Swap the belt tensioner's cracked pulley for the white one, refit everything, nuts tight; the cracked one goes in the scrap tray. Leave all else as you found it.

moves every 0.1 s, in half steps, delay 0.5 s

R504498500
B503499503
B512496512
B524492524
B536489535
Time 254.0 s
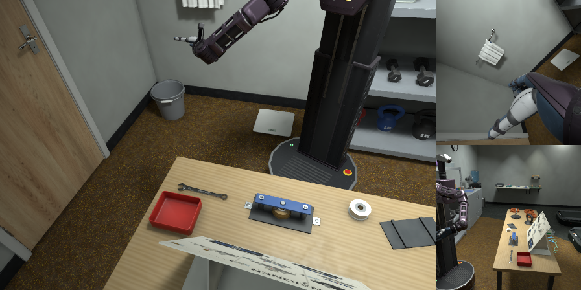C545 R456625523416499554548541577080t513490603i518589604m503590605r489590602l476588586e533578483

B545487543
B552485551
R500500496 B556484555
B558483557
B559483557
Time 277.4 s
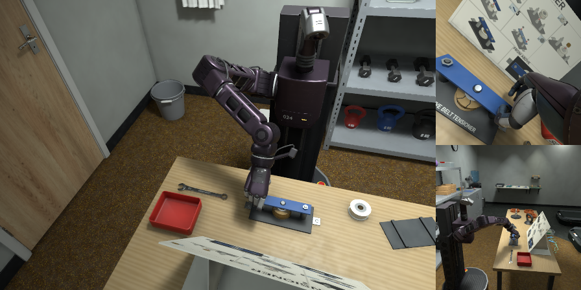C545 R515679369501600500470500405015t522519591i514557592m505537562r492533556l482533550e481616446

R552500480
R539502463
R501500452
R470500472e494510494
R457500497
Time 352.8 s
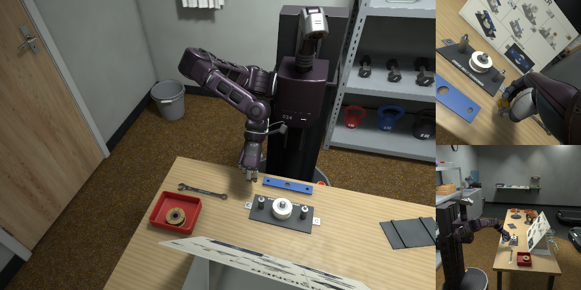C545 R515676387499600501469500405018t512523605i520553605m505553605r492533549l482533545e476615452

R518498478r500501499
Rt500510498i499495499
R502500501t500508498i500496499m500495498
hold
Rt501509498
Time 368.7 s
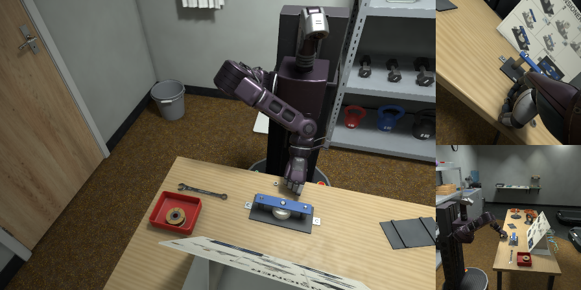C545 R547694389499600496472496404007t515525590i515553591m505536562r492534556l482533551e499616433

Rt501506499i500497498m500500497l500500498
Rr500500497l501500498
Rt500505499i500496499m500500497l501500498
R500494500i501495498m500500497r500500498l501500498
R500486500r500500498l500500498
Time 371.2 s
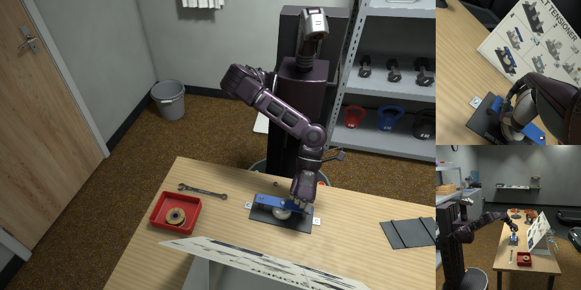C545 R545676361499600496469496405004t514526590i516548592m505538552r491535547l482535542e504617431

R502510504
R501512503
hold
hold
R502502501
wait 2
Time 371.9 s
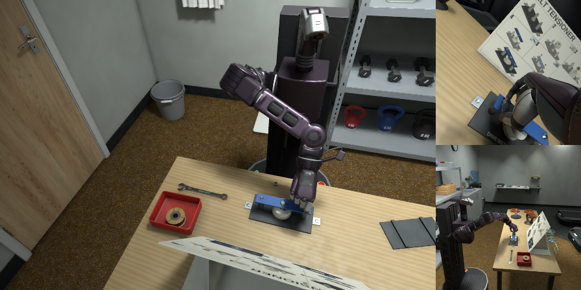C545 R545678362499600493469493405004t514526590i516548592m505538552r491535547l482535542e503618431

hold
hold
Rt500502500i500497499
Rt500500499i500499500
Rt500498500i500502500
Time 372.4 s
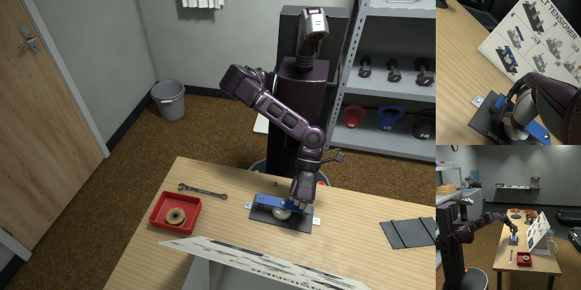C545 R545679362499600493469494405003t514527590i515548592m505538552r491535547l482535542e503618431

Rt500495501i500504500
Rt500492501i499509499m500499502r500500501l500500501
Rt500496500i499509499m500499506r500499505l500498504
Ri499505500m500498506l500499503
Rm500499506r500499503l501498505
R489498498503500499500m500500504r500500502
R469498493510500499500m500501503r500500502l501499503
R474498489513500498500m500501502
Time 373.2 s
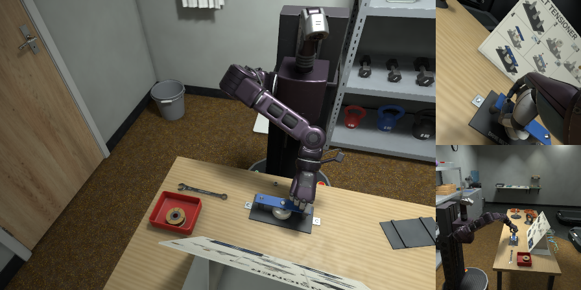C545 R545679362499600493469494405014t514520591i515556591m505537555r491535548l481535544e503618431

R507500488r500500502l500500501
R538500488l500500501
R549500488r500500502
R551500501t506500501
R545500525t510502500
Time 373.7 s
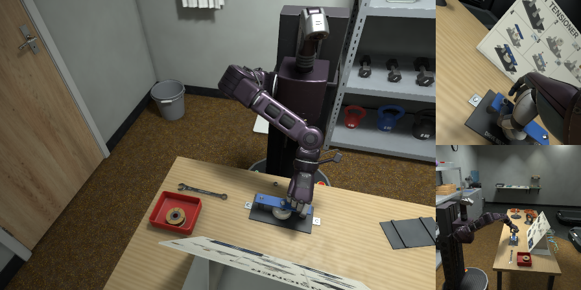C545 R541679361500600498469498405014t514521590i514558592m505536561r491534553l482533549e501619431

R514502539t505502500
R478498536t501501500e474480519
R460498523e464486520
R456500515e462492519
R445500502
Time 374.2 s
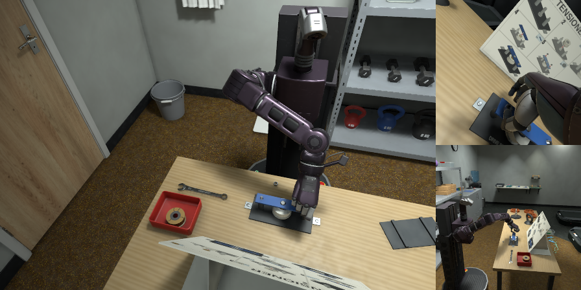C545 R550679360500600500469500405014t512520591i514558592m505537562r491534555l482533550e508620428

R442500476
R465502465i497495498
R519500469i499499499
R548500480
R552500487
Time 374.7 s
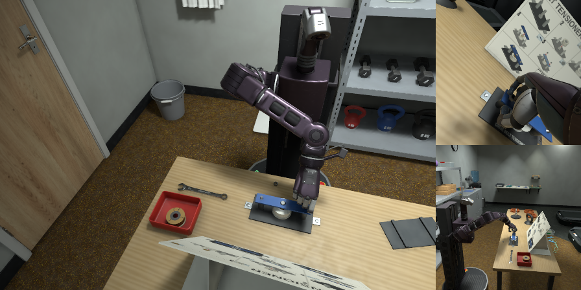C545 R548679365501600499471500404014t515521591i518560592m505537562r491534555l482533550e501617432

R550500502t506501500
R545502525t509502499
R515502540t505501499
R479498534t501500499
R459498522
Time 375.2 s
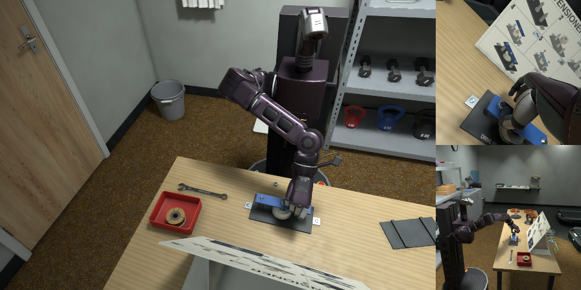C545 R544679359500600500468500405014t506520591i514558591m505537562r491534555l482533550e505620429

R455500517
R447504503i499499501
R448504478i499495500
R486498461i500497500
R526500469i500499500e532508482
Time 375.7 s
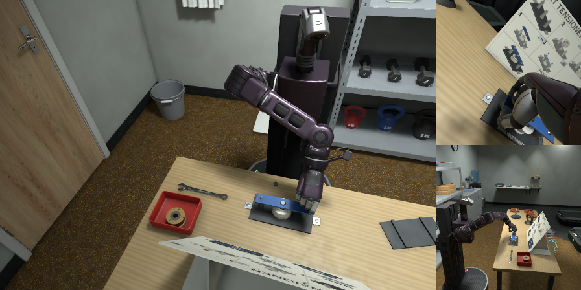C545 R549678365501600499469499405014t515521590i515558591m505537562r491534555l482533550e504617431

R545500480t500500501e541502483
R549500488e543504484
R551500501
R547502526t510501500
R519504538t510501499
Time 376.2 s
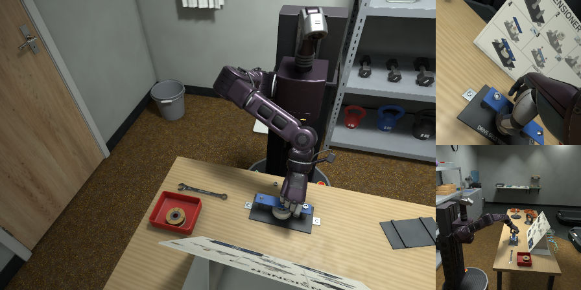C545 R540679361501600500469500405014t514521590i514557592m505537562r491534555l482533550e502620430

R481498535t502501499
R458498523
R455500517
R446500500
R442500476
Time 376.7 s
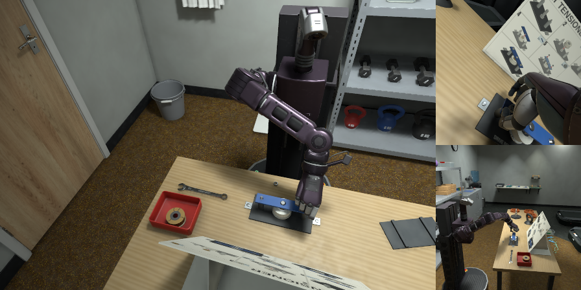C545 R551679362500600500469500405013t513521591i514557592m505537562r491534555l482533550e507618429

R452500464i496501500
R478500470i496503500
R536500480i499501500
R559500484
R551500501t504500500
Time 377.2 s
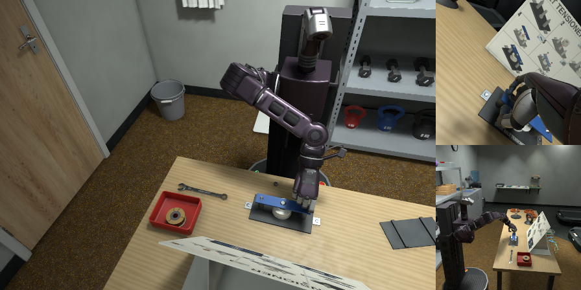C545 R548679365501600500472500404011t515522590i518555591m505537562r491534555l482533550e501618431

R544500527t509500500e520482505
R516502538t506501499e497476517
R481498535t501500500e474482519
R459498522e463492518
R456500515e461494518
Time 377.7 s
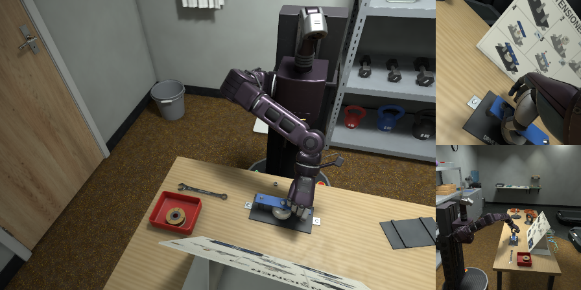C545 R546679359500600500469500405015t505520591i514558592m505537562r491534555l482533550e507620428

R448502501i499498500
R444502477
R480498464i499496499
R524500468
R548500480i499500500
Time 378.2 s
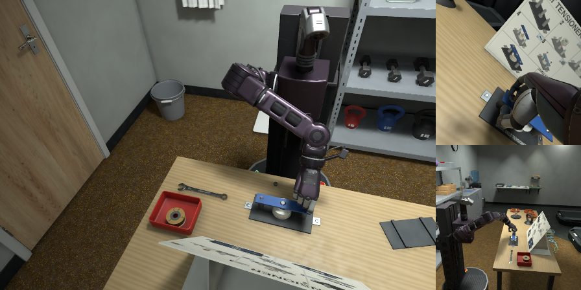C545 R548679365501600499470500404014t514521590i516560592m505537562r491534555l482533550e503616432

R551500486i500501500
R548500501t506501500
R541502525t509502499
R512502542t503501499
R478498536t500501500
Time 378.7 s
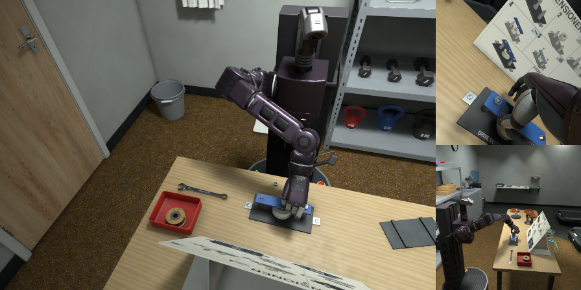C545 R542679360500600500469500405014t511520590i514557592m505537562r491534555l482533550e504620429

R459498522t499500500
R454500514
R448500501i498498500
R455500477i498494499e487510499
R491500462e513514487
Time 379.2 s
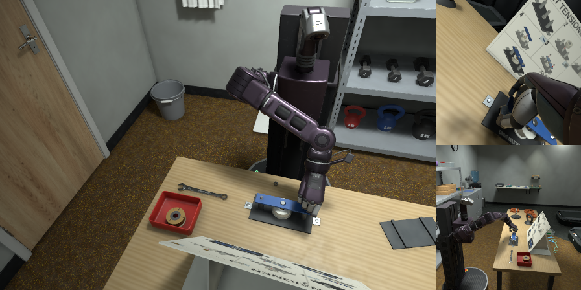C545 R550680364500600500469500405014t515521590i514558592m505537562r491534555l482533550e505617430

R526502469i500499500
R545500480
R548498487
R549500500
R544502524t510503499
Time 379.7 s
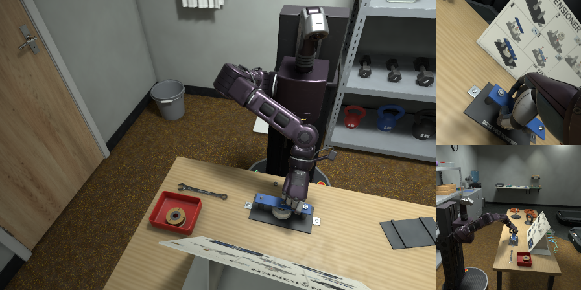C545 R540679362500600500469500405014t514521590i514558592m505537562r491534555l482533550e501619431

R513502541t504501499
R478496536t501500500
R460498523t499500500
R456500515
R459502505i499500500
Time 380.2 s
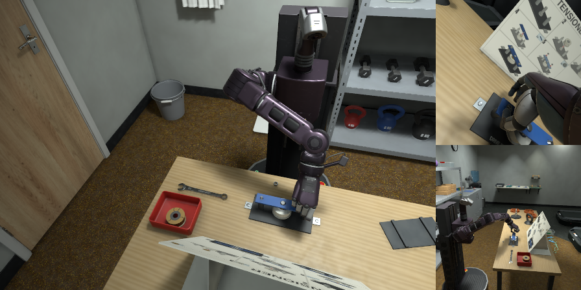C545 R550680360500600500469500405014t513520591i514557592m505537562r491534555l482533550e508619428

R475502487i497499500
R486504477i496500500
R489502487
hold
hold
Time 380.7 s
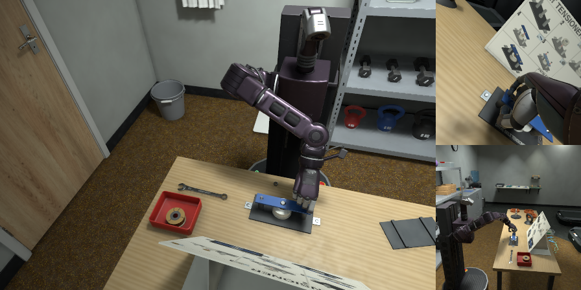C545 R548679365501600499471499404013t514521590i517558592m505537562r491534555l482533550e502617432

Ri500500499
Ri500500499
Ri500501500
Ri500500501
hold
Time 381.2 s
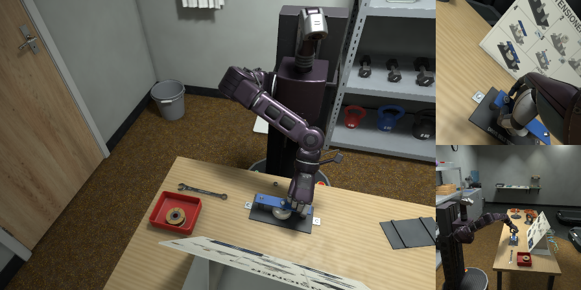C545 R545680363500600500469500405013t514521590i514558592m505537562r491534555l482533550e503619430

R490500496
R469500490
R473500486
R506500487
R538500488e536500487
R551498486
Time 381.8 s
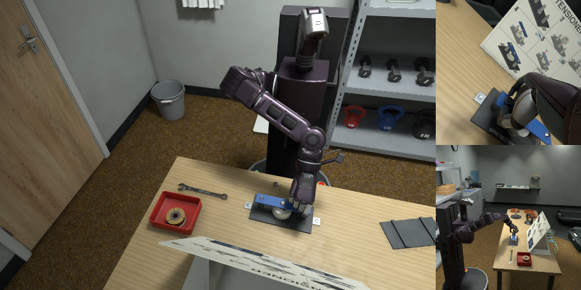C545 R545680362500600500469500405013t514521590i514558592m505537562r491534555l482533550e503619430

R553498502t507499500
R549500528
R521502539t511501499
R479500534t502501500
R456498522t499501500
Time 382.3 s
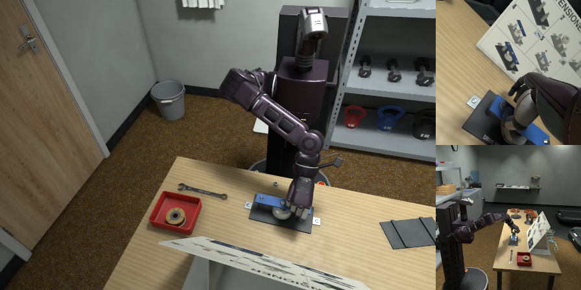C545 R544679359500600500468500405014t503521591i514558592m505537562r491534555l482533550e506620428

R455500517t498500500
R448500501
R443500474
R458502465i496496498
R515500472
